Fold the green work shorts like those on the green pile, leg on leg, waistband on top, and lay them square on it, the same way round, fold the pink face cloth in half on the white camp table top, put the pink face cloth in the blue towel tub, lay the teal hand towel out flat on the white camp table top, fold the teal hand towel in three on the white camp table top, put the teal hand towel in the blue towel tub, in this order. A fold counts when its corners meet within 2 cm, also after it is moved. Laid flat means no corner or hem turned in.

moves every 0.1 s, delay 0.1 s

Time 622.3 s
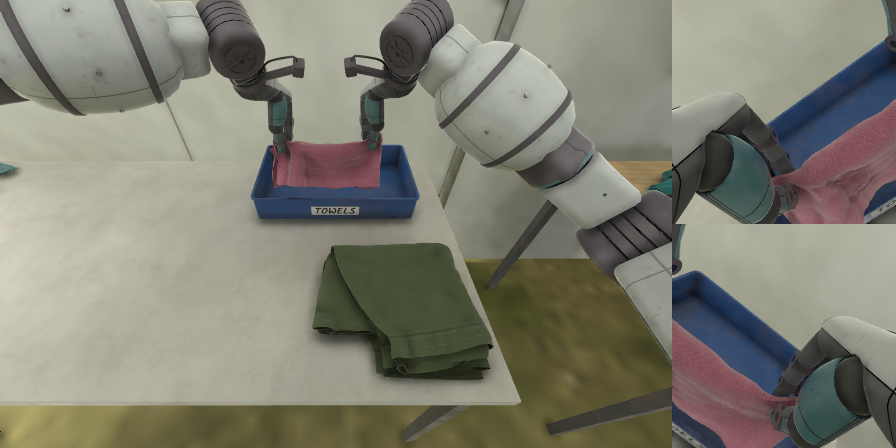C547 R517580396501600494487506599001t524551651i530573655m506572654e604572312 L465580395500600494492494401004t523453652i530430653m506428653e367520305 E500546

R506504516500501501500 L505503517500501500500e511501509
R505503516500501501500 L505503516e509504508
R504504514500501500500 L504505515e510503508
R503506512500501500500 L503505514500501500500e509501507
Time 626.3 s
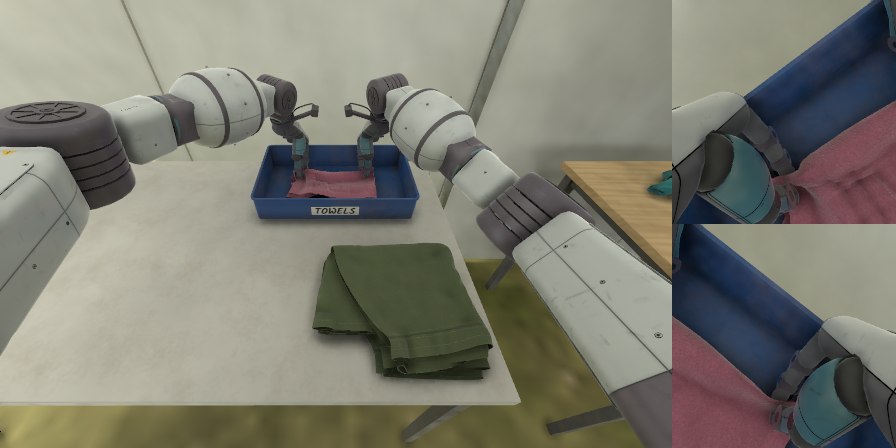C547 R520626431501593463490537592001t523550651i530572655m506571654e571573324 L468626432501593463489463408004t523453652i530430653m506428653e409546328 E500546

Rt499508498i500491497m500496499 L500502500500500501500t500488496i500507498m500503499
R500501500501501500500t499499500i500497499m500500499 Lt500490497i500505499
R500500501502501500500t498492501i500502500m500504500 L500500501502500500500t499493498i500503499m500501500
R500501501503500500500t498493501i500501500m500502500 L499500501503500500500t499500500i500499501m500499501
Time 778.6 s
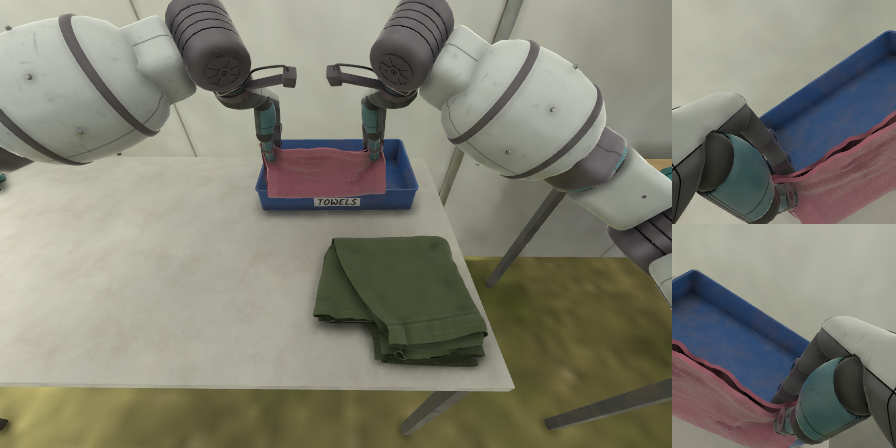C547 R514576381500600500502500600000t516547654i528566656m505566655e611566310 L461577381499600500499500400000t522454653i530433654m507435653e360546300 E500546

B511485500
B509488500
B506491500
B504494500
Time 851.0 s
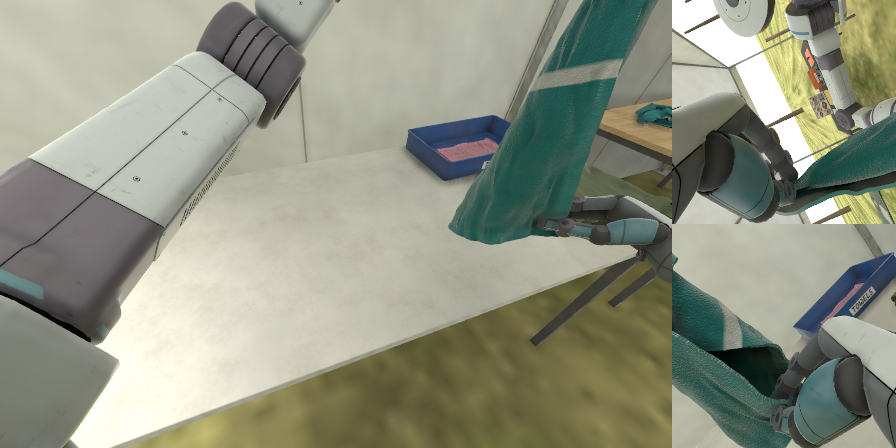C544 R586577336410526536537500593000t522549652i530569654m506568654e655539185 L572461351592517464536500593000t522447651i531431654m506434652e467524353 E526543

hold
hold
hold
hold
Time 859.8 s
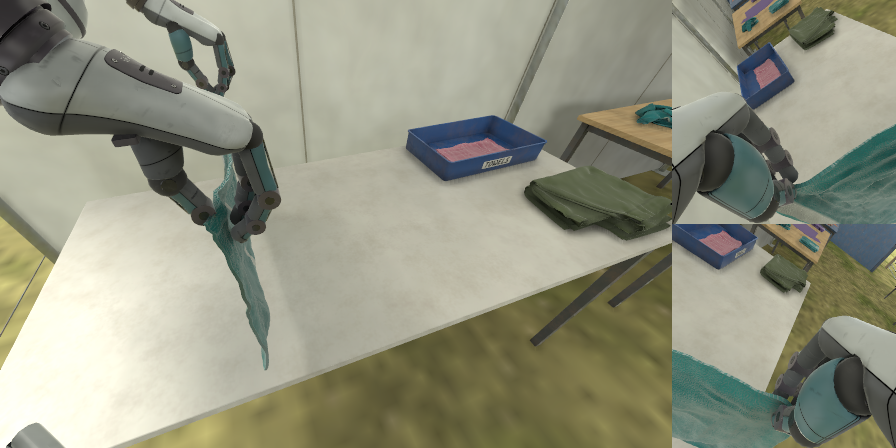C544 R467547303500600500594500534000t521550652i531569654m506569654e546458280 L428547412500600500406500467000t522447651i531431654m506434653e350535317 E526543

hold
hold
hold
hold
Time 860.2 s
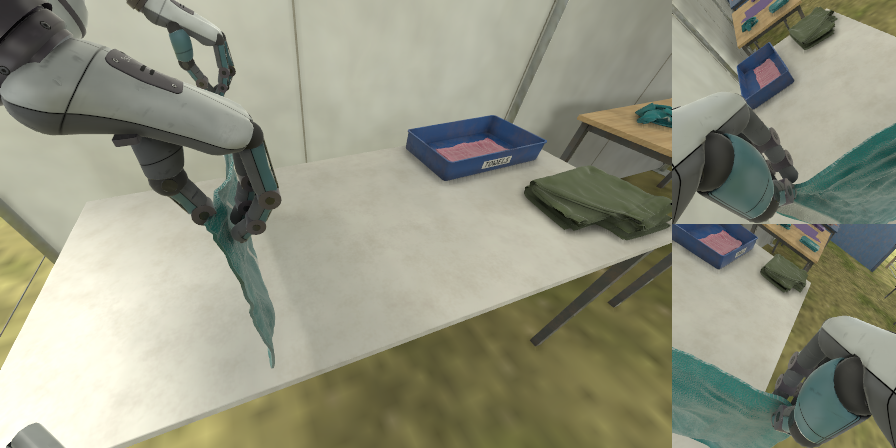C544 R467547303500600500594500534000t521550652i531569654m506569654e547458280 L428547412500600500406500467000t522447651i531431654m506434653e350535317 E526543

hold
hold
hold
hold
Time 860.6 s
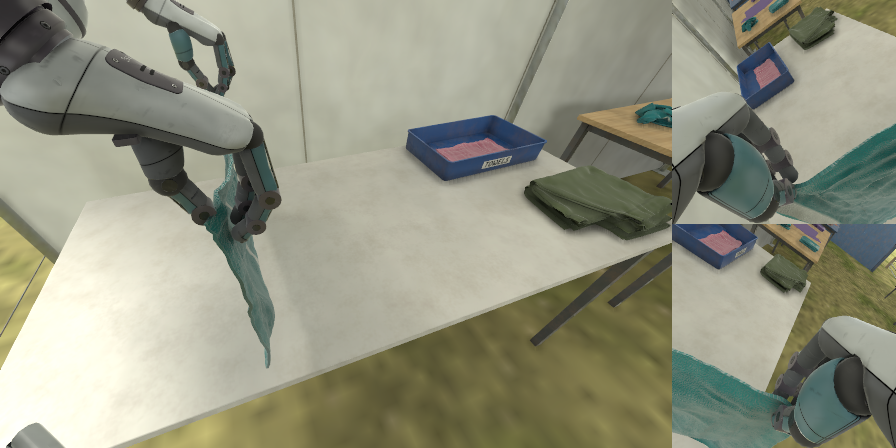C544 R467547303500600500594500534000t521550652i531569654m506569654e547458280 L428547412500600500406500467000t522447651i531431654m506434653e350535317 E526543

hold
hold
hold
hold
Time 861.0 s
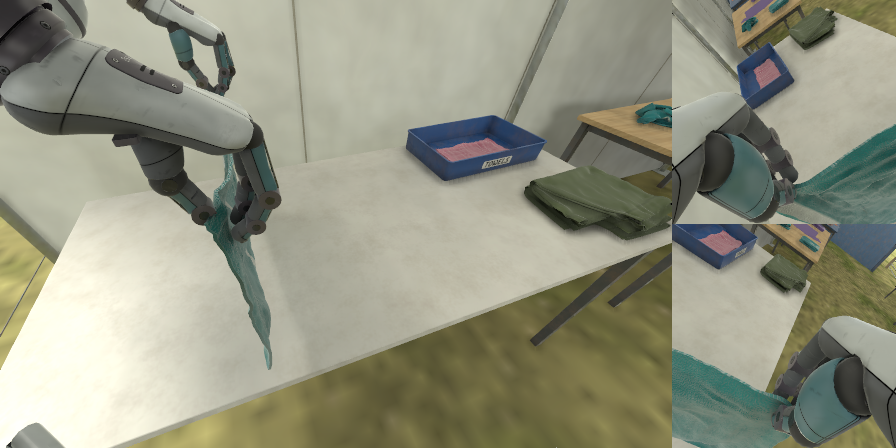C544 R467547303500600500594500534000t521550652i531569654m506569654e547458280 L428547412500600500406500467000t522447651i531431654m506434653e350535317 E526543

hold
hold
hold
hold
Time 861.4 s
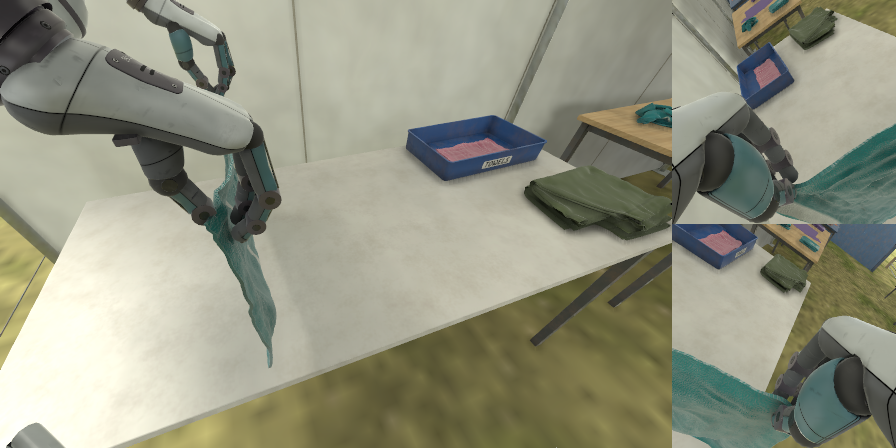C544 R467547303500600500594500534000t521550652i531569654m506569654e547458280 L428547412500600500406500467000t522447651i531431654m506434653e350535317 E526543

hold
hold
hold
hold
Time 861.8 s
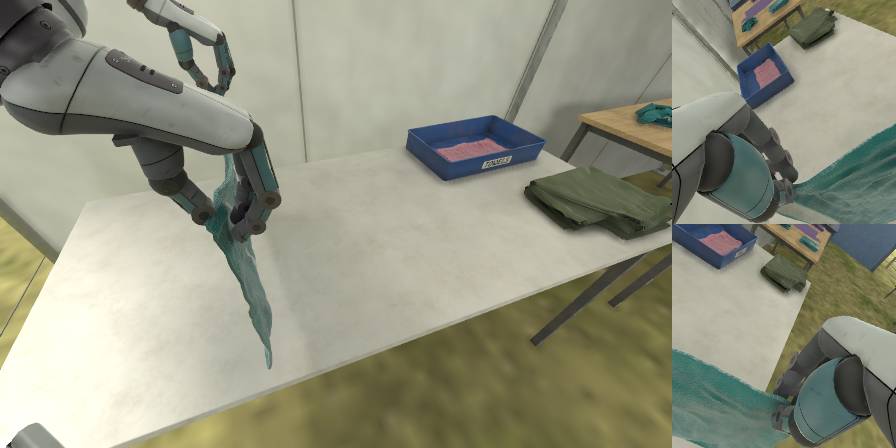C544 R467547303500600500594500534000t521550652i531569654m506569654e547458280 L428547412500600500406500467000t522447651i531431654m506434653e350535317 E526543

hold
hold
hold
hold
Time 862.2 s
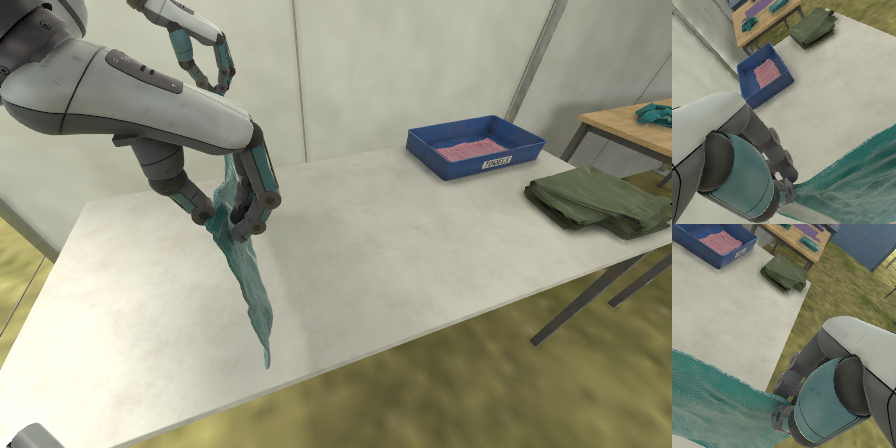C544 R467547303500600500594500534000t521550652i531569654m506569654e547458280 L428547412500600500406500467000t522447651i531431654m506434653e350535317 E526543

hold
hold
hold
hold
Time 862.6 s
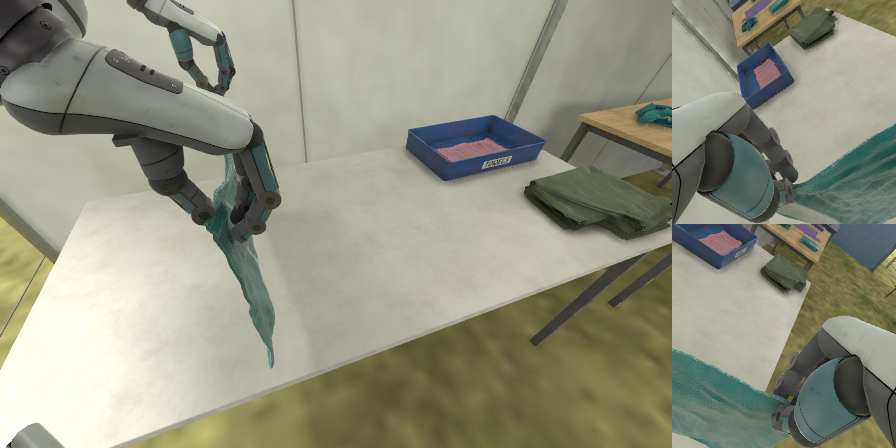C544 R467547303500600500594500534000t521550652i531569654m506569654e547458280 L428547412500600500406500467000t522447651i531431654m506434653e350535317 E526543

R500506503 L499505505
R501511507 L499510510
R502514510 L500514514499500499500
R504515511 L502514514
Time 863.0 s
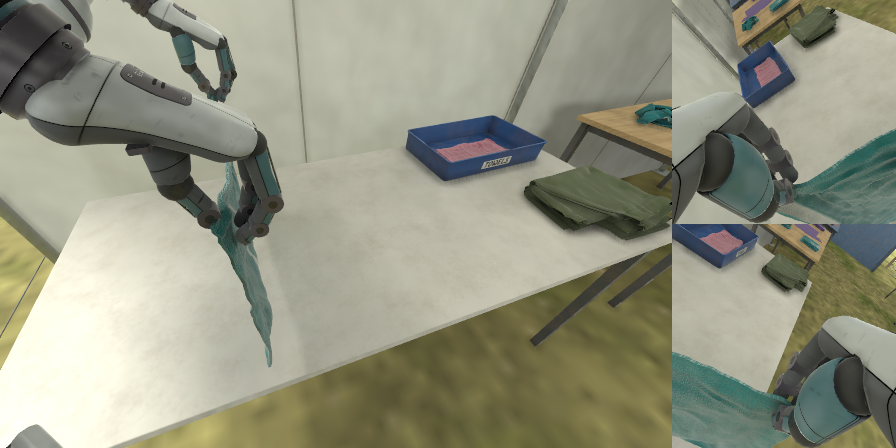C544 R467550305500600500594500534000t521550652i531569654m506569654e546459281 L428550414500600500406500467000t522447651i531431654m506434653e351535318 E526543

R506516509 L504515512
R507515506 L506514510
R510515505499500501500e514518512 L508515507500499501500
R513516505499500502500e523528517 L511516505500499502500
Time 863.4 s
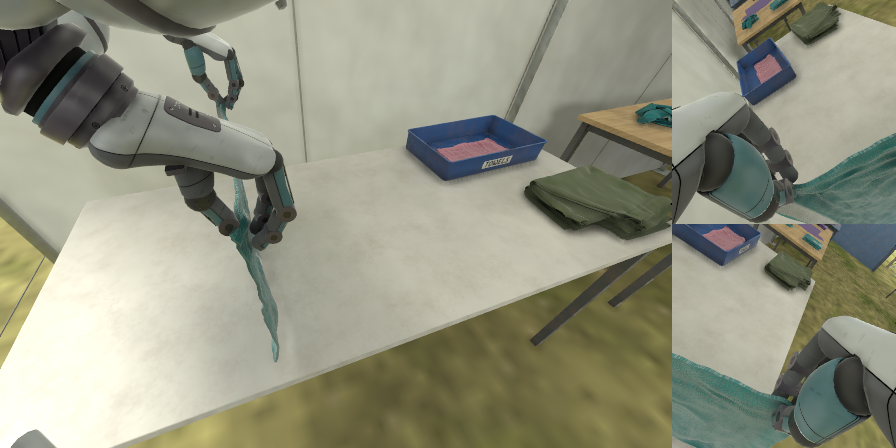C544 R469557309500600500594500534000t521550652i531569654m506569654e547463284 L430556419500600499406500466000t522447651i531431654m506434653e354537320 E526543

R517517507499500503500e526525513 L516517506500500503500e508501508
R520517507499500503500 L520517507499500503500e511500511
R521517507499500503500 L520517507499500503500e513500513
R520518506499500503500 L521518507499500503500
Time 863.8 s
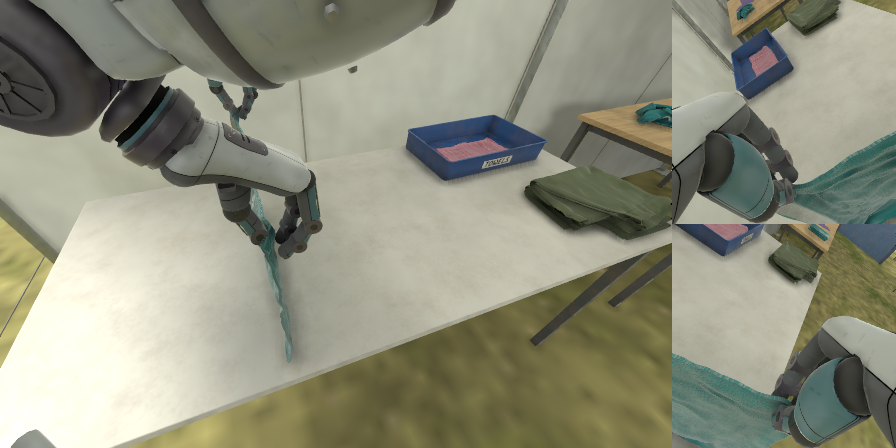C544 R478565312495600498594506534000t521550652i531569654m506569654e560473289 L437564422496600498406495466000t522447651i531431654m506434653e358538325 E526543

R520519507499500503500e528523506 L521519507499500503500
R521519508499500503500e529525506 L521520508499500503500
R522520508499500503500 L521521509499500503500
R522520508499500503500 L522520508499500503500
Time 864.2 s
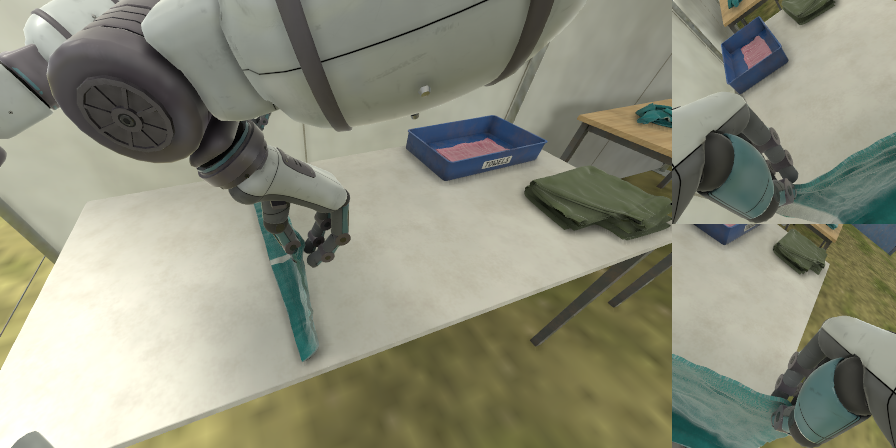C544 R485572314491600496594510534000t521550652i531569654m506569654e569480290 L445572425492600496406491466000t522447651i531431654m506434653e363539329 E526543

R522520508499500503500 L522520507500500504500
R522520507499500503500 L522520507500500504500
R523520508499500503500 L523521508499500503500
R523521508499500504500 L523521509499500503500
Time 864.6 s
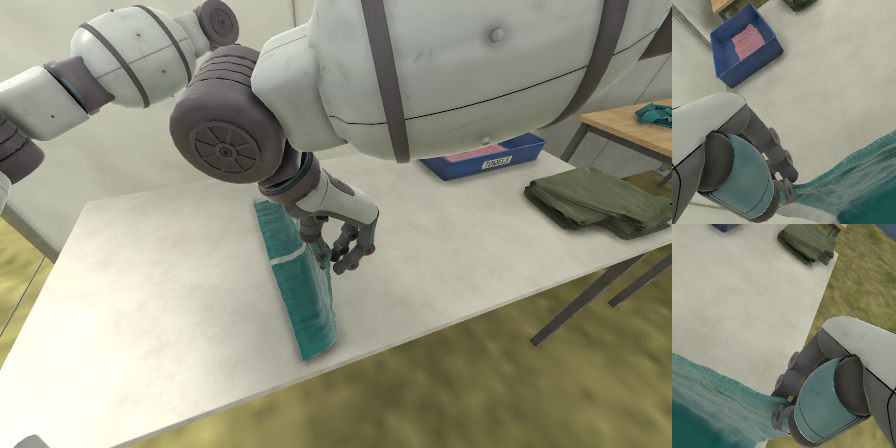C544 R494581318486599494593515534000t521550652i531569654m506568654e580487290 L454581428486599495407485466000t522447651i531431654m506434653e371541335 E526543

R523521509499500504500 L524522509499500504500
R523522508499500504500 L523521508499500505500
R523521508499500504500e531525493 L523521508499500505500
R523521508499500504500e531527492 L523521508499500504500
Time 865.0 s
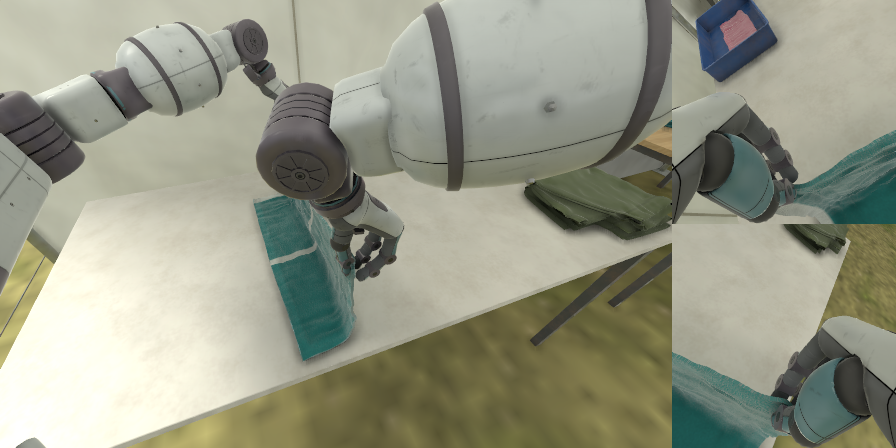C544 R504590321480598492592521533000t521550652i531569654m506568654e592495288 L464590431480598493408479467000t522447651i531431654m506435653e380544341 E526543

R524522508499500504500t503522491e528523490 L524522508499500504500e526503513
R523522508499500504500i498484494e525519489 L523522509499500504500e527502513
R523520508499501504500e524516488 L523520509499500504500
R523521508499501504500 L523521508499500504500
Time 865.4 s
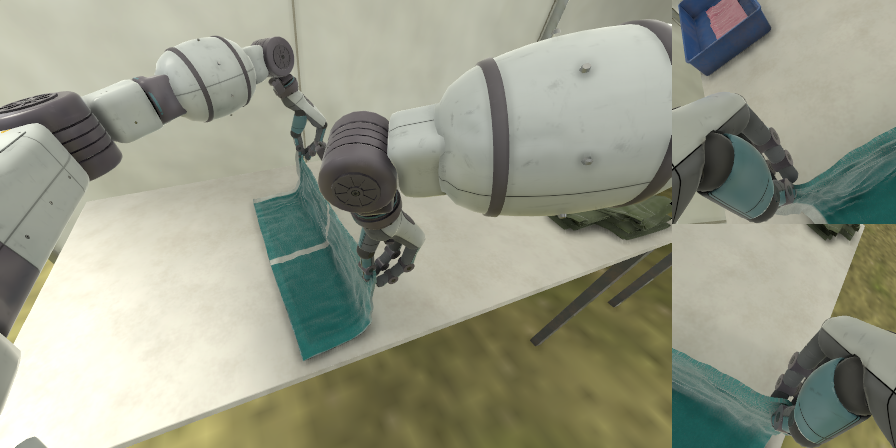C544 R513599325474596490590528533000t521550652i530569655m506568654e603505284 L474599435475596490409473467000t522447651i531431654m506434653e392545347 E526543

R523519508499500504500 L523520508499500504500
R523519508499500504500m500491496 L522520508499500504500
R523519508499500504500 L522518508499500504500
R522518508499500504500 L522518508499500504500
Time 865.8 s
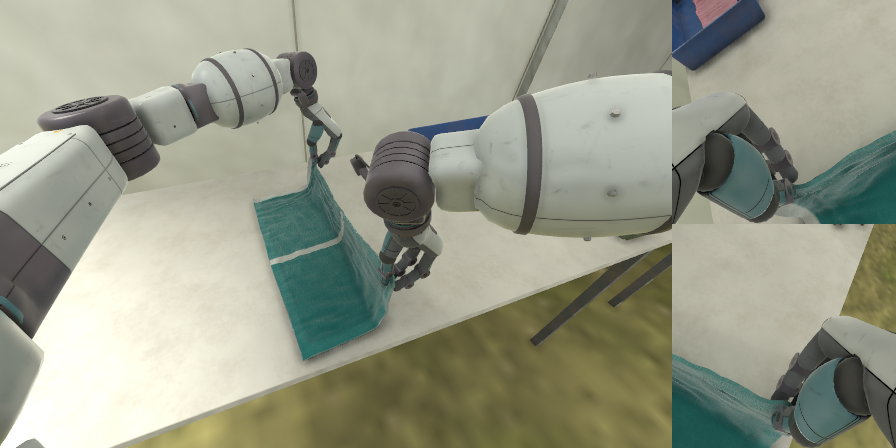C544 R523608328469594488589534532000t521549652i530569655m505568654e613513278 L483607438469594488411467468000t522447651i531431654m506434653e405548351 E526543

R521517508499500503500i499483493e516511488 L522517508500500504500
R522516507499500503500e515509488 L522517507500500504500
R521515507499500503500i500483493 L521516507499500503500
R520515507499500503500 L520516507499500503500
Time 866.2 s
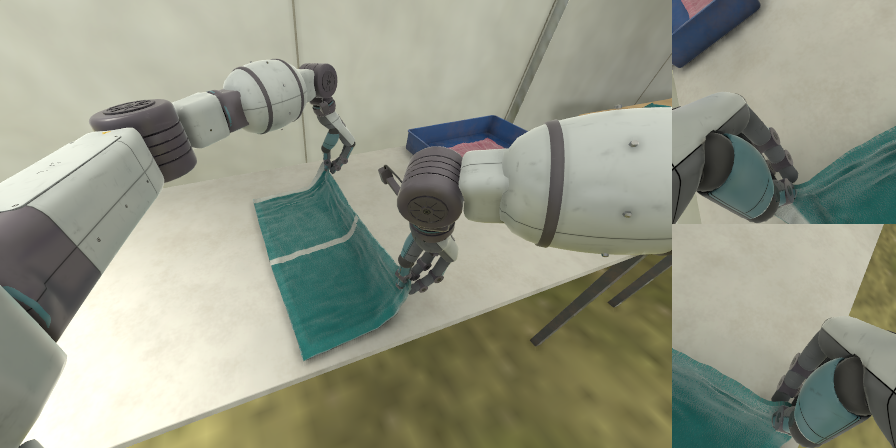C544 R532615331464592486587539531000t520549652i529569655m505568654e620518273 L492615442464592486413461468000t522447651i531431654m506434653e419550354 E526543

R520513508500500503500 L520513508500500503500
R519513507500500503500 L519513507500500503500
R518513505499500503500 L518512506500501503500
R517511505 L517511506500501503500
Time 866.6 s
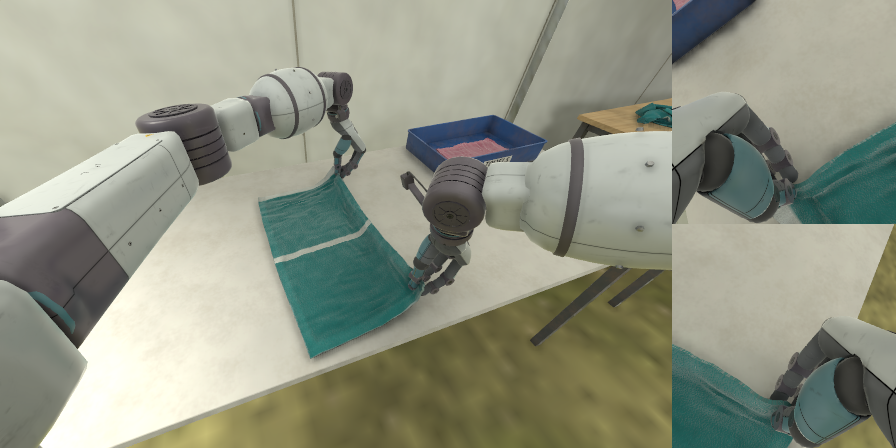C544 R540621334460590485585543531000t521549653i531569655m505567654e625524268 L500621444460590485415457469000t522447651i531431654m506435653e434552356 E526543

R516510506500501502500 L516510506500500502500
R514510505500500502500 L515510506499500502500
R514509505500500502500e506504493 L513509505500500502500
R512507504 L512507504500500502500
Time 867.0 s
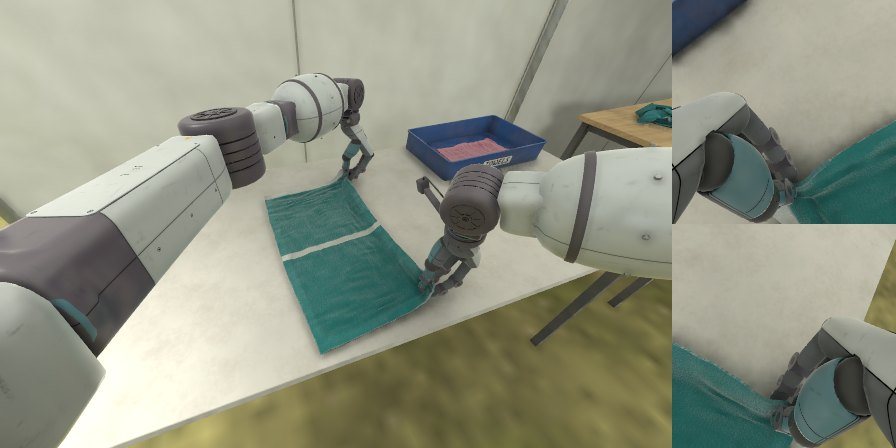C544 R546625336457589484583546530000t521549653i531569655m505567654e629528265 L507625447457589484416454470000t522447651i531431654m506435653e449553356 E526543

R507504502500500501500 L506504503
hold
hold
hold
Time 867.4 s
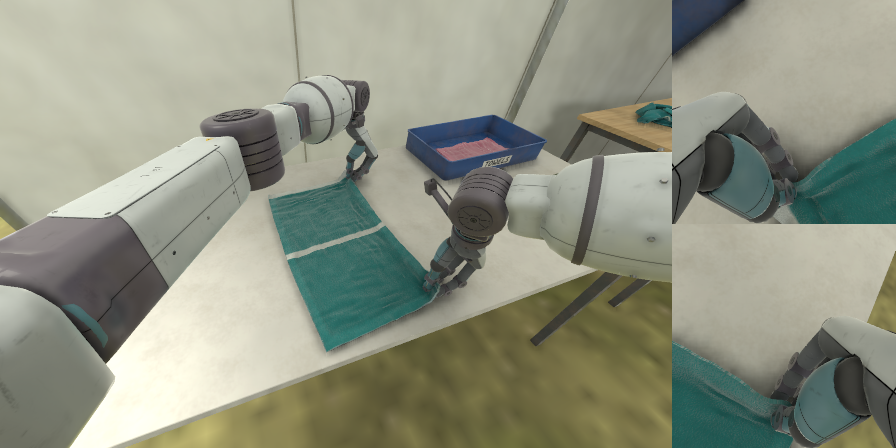C544 R549627337456588484583547530000t521549653i531569655m505567654e630528263 L509626448456588484417453470000t522447651i531431654m506434653e458553355 E526543

hold
hold
R500499501
R499499501
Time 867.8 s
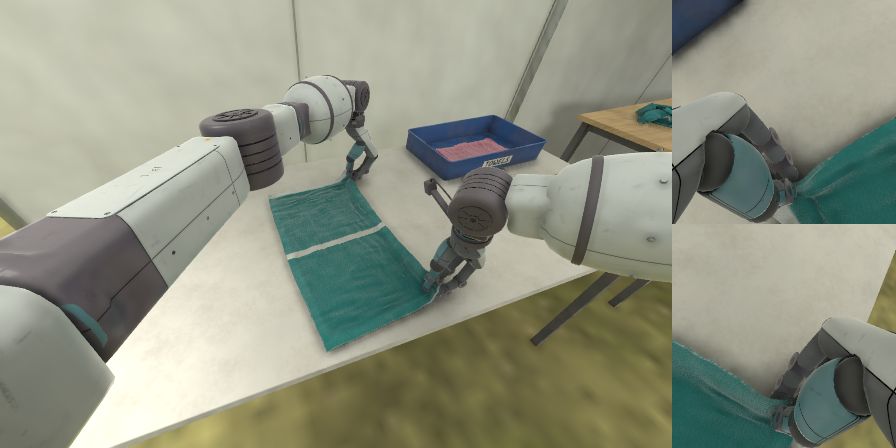C544 R549627337456588484583547530000t521549653i531569655m505567654e630528263 L509626448456588484417453470000t522447651i531431654m506434653e457553355 E526543

hold
hold
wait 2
R500501500 L500502500i498515494
R501503500500501499500t502516494i499488495m501495497 L500503500t501487495i498511495m500502499
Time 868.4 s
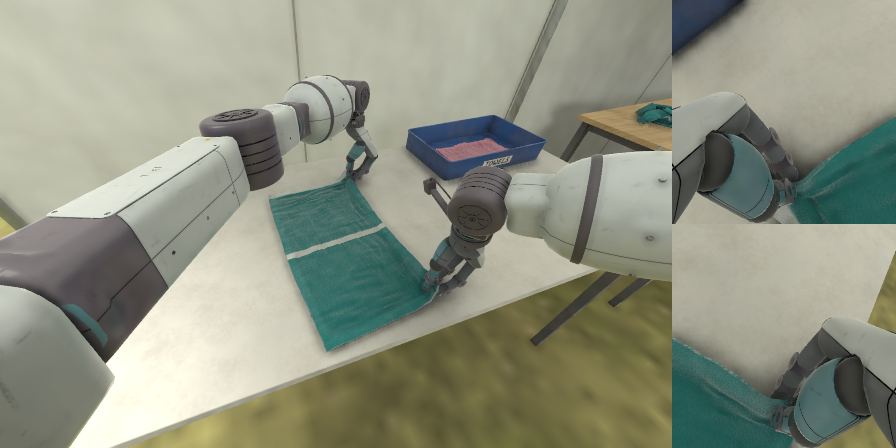C544 R549626337456588484583547530000t521549653i531569655m505567654e630528263 L509626448456588484417453470000t522447651i531431654m506435653e457553355 E526543

R501503500t501504498i499497498m501500499 L501504500500500499500t500499500i499503499m500497501
R501503500t500498501i499501500m501502501 L501503501t500507502i500499500m500495502
R502502501500500499500t500493501i499505500m500506500 L501502501t500511502i500496500m500492502
Rt500494501i499503500m500504500 L502500501501500499500i500499500m500496501
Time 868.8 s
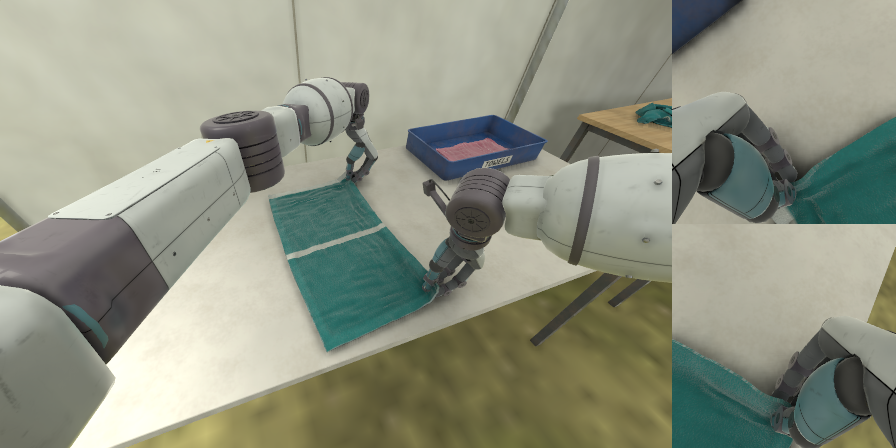C544 R549628337456589484584546530001t521548652i530570654m506569654e630529263 L510628448457589484416454470000t521449652i530430655m506432654e458554354 E526543

R502500501501500498500t500492500i500506500m500506500 L502500501501500498500t500508500i499495500m500495500
R502500500501500497500t500498500i500501500m500501500 L500500501501500497500t500502500i500499500m500499500
R501500500501500497500t500497500i500503500m500503500 L502500500501501497500t500503500i500496500m500496500
R502500501501500497500i500501500m500501500 L502500500501500497500t500501500i500498500m500498500
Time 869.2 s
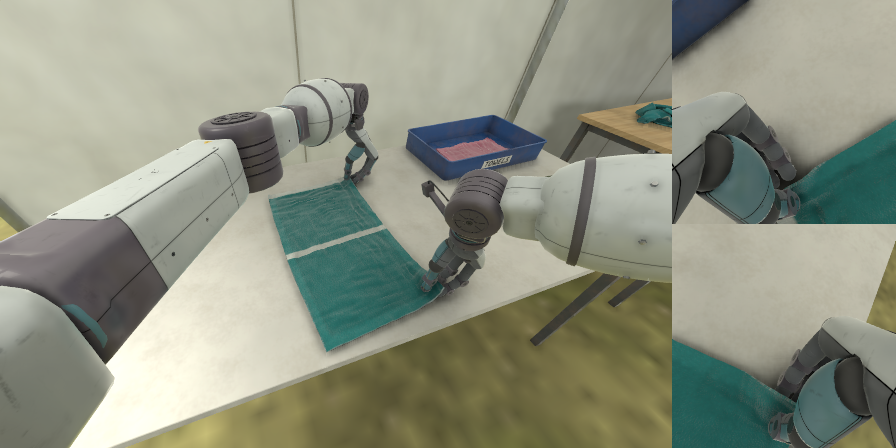C544 R550628338459590485585544530014t521541653i530575655m506575654e629528264 L510628448459590485415456469013t521459653i530426654m506426654e456555355 E526543

R503500501501500497500t500496500i500505500m500505500 L502500501501500497500t500504500i500495500m500495500
R503500501501500497500t500499500i500501500m500501500 L502500501501500497500t500501500i500499500m500499500
R502499501501500497500t500496500i500504500m500504500 L503500501501500497500t500504500i500496500m500496500
R503499501502500496500t501499500i500501500m500501500 L504500501501500496500t500502500i500499500m500499500e492499500
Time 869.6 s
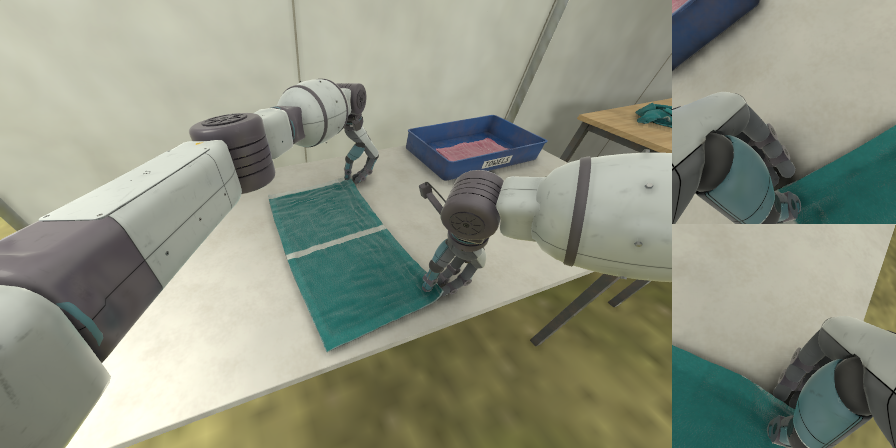C544 R551628338463592487587539531019t521538653i530578654m506578654e628527265 L511628449463592487413461469019t521462653i530422654m506422655e453555355 E526543

R504499501502500495500t501495500i500505500m500505500 L504500501502500494500t500505500i500495500m500495500
R504500501502500494500t500499500i500501500m500501500 L503499502503500494500t500501500i500499500m500499500
R504499502502500493500t500496500i500504500m500504500 L504499502503500493500t500504500i500496500m500496500
R505499503503500492500t500499500i500501500m500501500 L506499502502500493500t500501500i500499500m500499500
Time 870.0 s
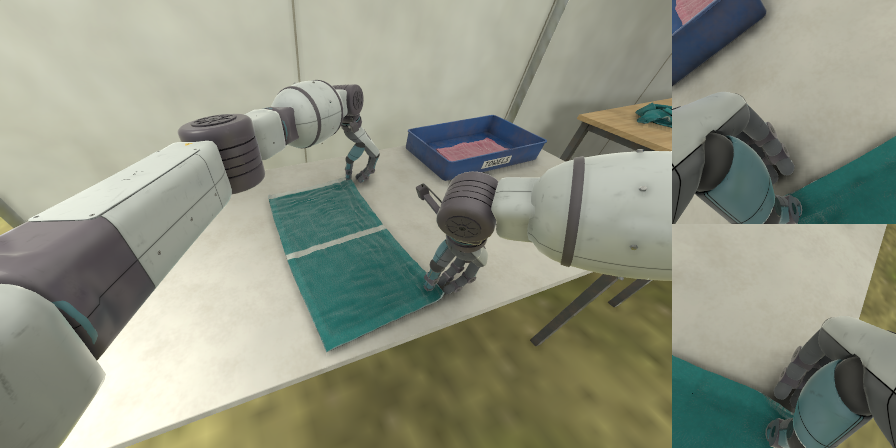C544 R553628339469595489589533532026t521535653i530581655m506581654e627526266 L513628449469595489411468468026t521465653i530419654m506419655e447556355 E526543

R506499503503500493500t500495500i500504500m500504500e494491506 L506499503502500493500t500505500i500495500m500495500
R507498502502500493500i500504500m500504500 L508498503503500492500i500496500e489505500
R508497502502500492500t500496500 L507497503503500491500
R508493504504500491500t500499500i500501500m500501500 L508493504503500491500t500501500i500499500m500499500
